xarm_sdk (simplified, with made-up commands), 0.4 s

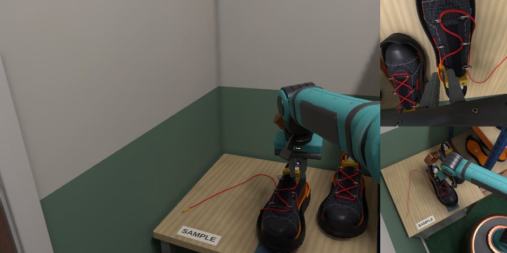R 547 352 156, 26 7 -96, -27 96 -1, 15. Camera -238 77 615, 73 58 -36, 61 -79 -7
arm.set_servo_cartesian([547.4, 352.1, 155.7, -179.6, 15.7, -164.2])
arm.set_gripper_position(118)

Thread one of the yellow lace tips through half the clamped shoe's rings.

arm.set_servo_cartesian([559.4, 356.2, 153.5, -179.9, 19.9, -170.3])
